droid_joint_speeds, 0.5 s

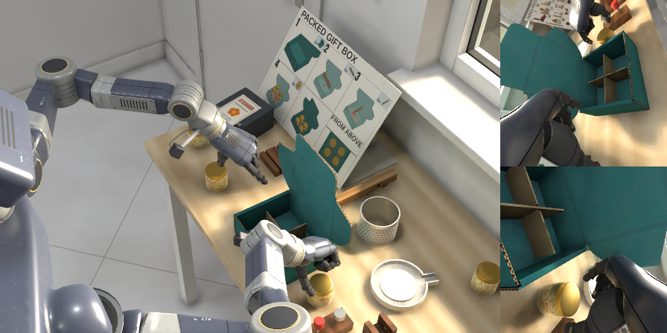R joints 30 95 -114 92 46 -56 53, 583 -145 872, 17 -38 -91, 91 42 0, 46, tips 15 6 125, 15 91 127, 6 44 74, -10 40 66, -21 39 59. L joints 50 85 -89 91 85 -52 -24, 564 161 932, 22 13 -97, -50 87 0, 71, tips 16 12 123, 15 -105 124, 6 -43 74, -10 -40 66, -21 -39 60. Torso joints 537. Base. Camera 60 -774 2104, 33 59 -74, 86 -50 -1

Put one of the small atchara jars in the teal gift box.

[-0.01, -0.10, -0.04, -0.05, -0.12, 0.02, 0.05, 0.56, 0.000, 0.005, 0.000, 0.000, -0.009, 0.000, 0.002, 0.000, 0.000, 0.000, 0.000, 0.000, 0.000, 0.000, 0.000, 0.00, 0.00, 0.00, 0.00, 0.00, 0.00, 0.00, 0.26, 0.000, 0.000, 0.000, 0.000, 0.000, 0.000, 0.000, 0.000, 0.000, 0.000, 0.000, 0.000, 0.000, 0.000, 0.000, -0.001, 0.000, 0.000, 0.000]
